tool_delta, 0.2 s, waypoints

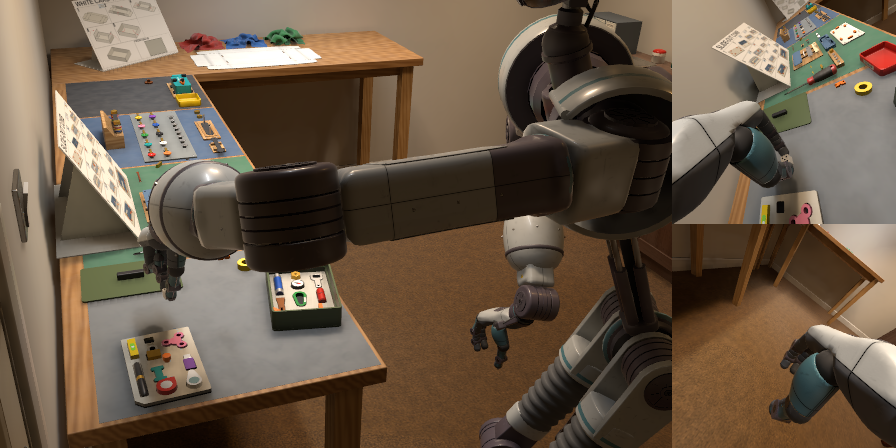R 428 1161 1556, 0 100 1, -42 -1 91, 60, tips 21 18 153, 30 98 155, 6 98 154. L -307 746 1190, -2 100 -2, 61 0 -79, 2, tips 21 -41 153, 24 -72 155, 9 -56 79. Base. Camera 1676, 1 45 89, 100 -2 0

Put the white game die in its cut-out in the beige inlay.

R500501500500500500501t501500500i500500500m500500500 L466523504500501519498t501491497i502508498m500500500 B500500500
